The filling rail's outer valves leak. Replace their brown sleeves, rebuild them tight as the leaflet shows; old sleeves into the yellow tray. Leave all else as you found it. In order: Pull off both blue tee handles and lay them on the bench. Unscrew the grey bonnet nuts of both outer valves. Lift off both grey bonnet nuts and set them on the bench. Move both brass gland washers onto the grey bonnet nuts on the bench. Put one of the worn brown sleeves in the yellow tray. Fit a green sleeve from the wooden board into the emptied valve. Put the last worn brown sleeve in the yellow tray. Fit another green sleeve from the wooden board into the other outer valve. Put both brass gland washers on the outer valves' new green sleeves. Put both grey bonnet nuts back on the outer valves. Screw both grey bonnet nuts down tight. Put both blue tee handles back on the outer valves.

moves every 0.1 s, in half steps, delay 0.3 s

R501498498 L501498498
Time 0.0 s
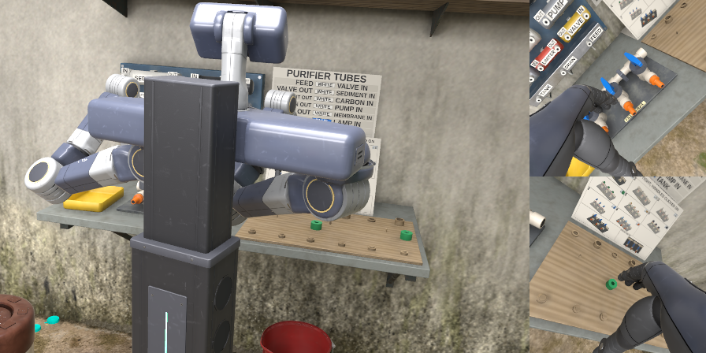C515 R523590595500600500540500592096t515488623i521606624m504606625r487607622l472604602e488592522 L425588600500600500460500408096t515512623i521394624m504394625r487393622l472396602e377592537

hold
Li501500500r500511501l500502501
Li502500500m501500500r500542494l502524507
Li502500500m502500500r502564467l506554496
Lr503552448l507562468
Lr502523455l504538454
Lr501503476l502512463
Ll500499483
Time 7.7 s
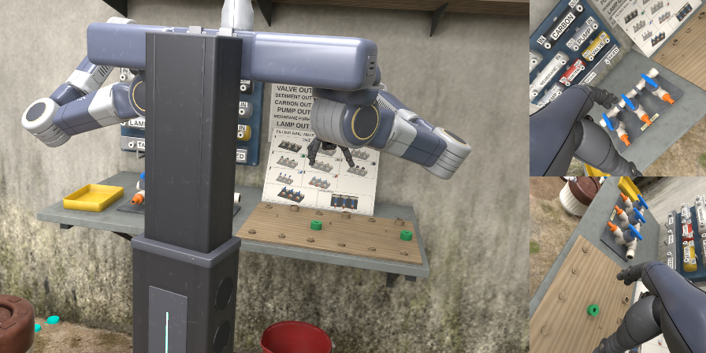C515 R557583594516597519408508538096t515488623i524605624m506606625r490540566l479539559e605553512 L426552600500600500460500408096t515512623i523394624m506394625r490460567l478461560e377556537

R517524466489502512500e511496474
R511516474492502509500e508498479
R507510483495502506500e505498488
R503504491
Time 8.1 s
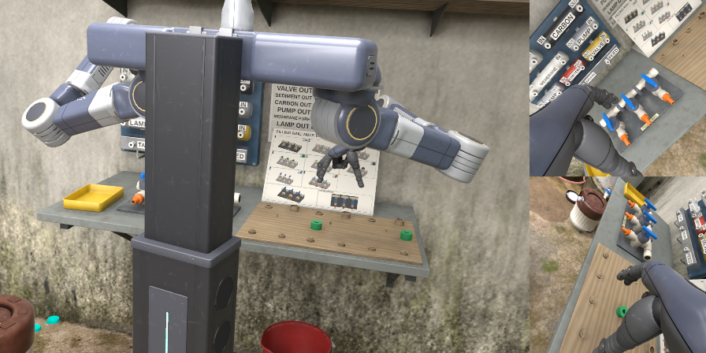C515 R562593583505600504408503539096t515488623i524605624m506606625r490540566l479539559e610552503 L426552600500600500460500408096t515512623i523394624m506394625r490460567l478461560e377556537

hold
hold
hold
hold
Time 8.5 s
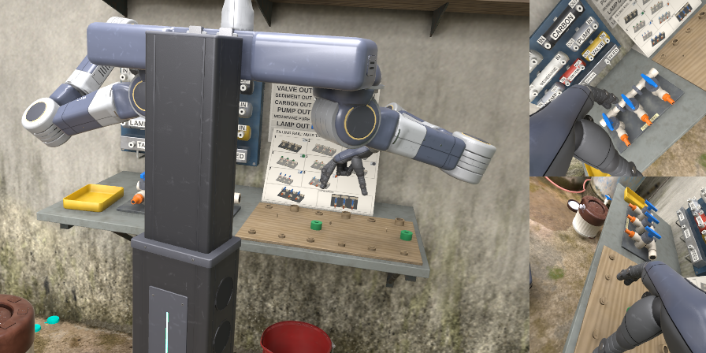C515 R564596580500600500408500540096t515488623i524605624m506606625r490540566l479539559e612552499 L426552600500600500460500408096t515512623i523394624m506394625r490460567l478461560e377556537

hold
R501498496
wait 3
R499498498498500501500t500507501i500489501m500493500 L520510498500510500500t500493501i501511501m500508500
Rt500512501i500485501m500488500 L541522498501522502500t500488501i501515501m500512500
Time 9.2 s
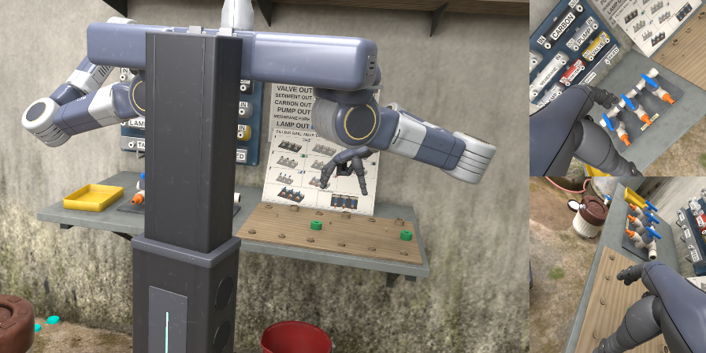C515 R564595579500600500408500540096t515488623i524605624m506606625r490540566l479539559e612552499 L426552600500600500460500408096t515512623i523394624m506394625r490460567l478461560e377556537

Rt500512501i500487500m500488500 L561532501502534501500t500488501i500514500m500512500
R501500498t500513500i500489500m500488500 L576538502502544499500t500487500i500511500m500512500
Rt500512500i500488500m500488500 L589546503500550500500t500488500i500512500m500512500e527526540
Rt500513500i500487500m500488500 L597550502500552500500t500487500i500513500m500512500e530524545
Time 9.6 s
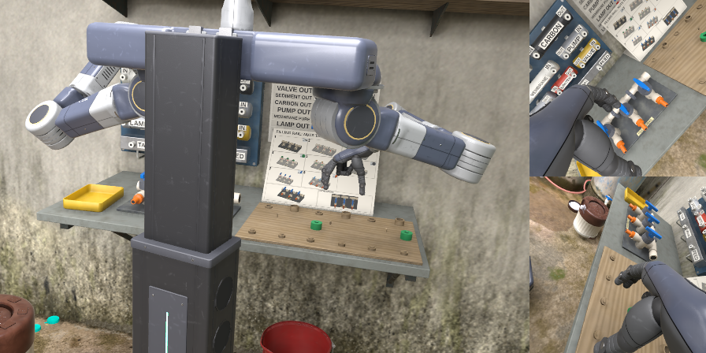C515 R564595579500600499408500540083t515497624i524593626m506598625r490540566l479539559e611552499 L432555600499600500449500414083t515503624i524407625m506403625r490460567l478461560e379558539

Rt500512500i500488500m500488500 L601552501499554498500t500488500i500512500m500512500e538526551
Rt500511500i500495500m500488500 L601552501499556498500t500489500i500505500m500512500e543524554
Rt500508500i500496500m500495500 L599552502500556500500t500492500i500504500m500505500e546518555
Rt500502500i500498500m500495500 L599552504502554499500t500498500m500505500e551514558
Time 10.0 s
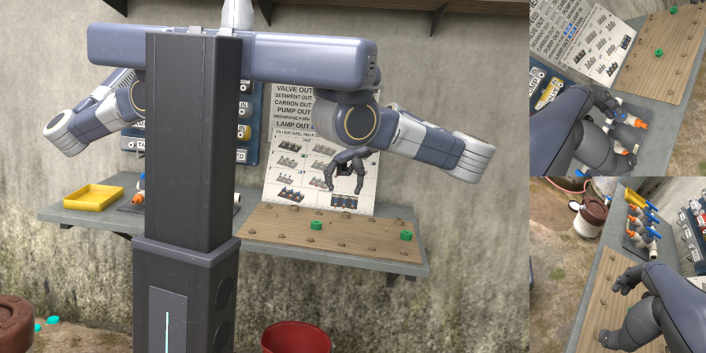C515 R564595579500600499408500540054t515511624i524578625m506583625r490540566l479539559e611552499 L452566601499600500420499440054t515489624i524422625m506417625r490460567l478461560e384564548

Rt500499500i500499500m500499500 L599552504501554498500t500501500i500501500m501500500e557512558
Rt500505499i500496499m500495499r500500499 L597550502502554499500t500496499i500503499m500504499r500500499l501500499
Rt500502500i500499500m500499500r500501500 L594548501502554499500t500498500i500501500m500501500
Rt500505499i500497499m500497499r500500499 L590546502499550498500t500495499i500503499m500503499
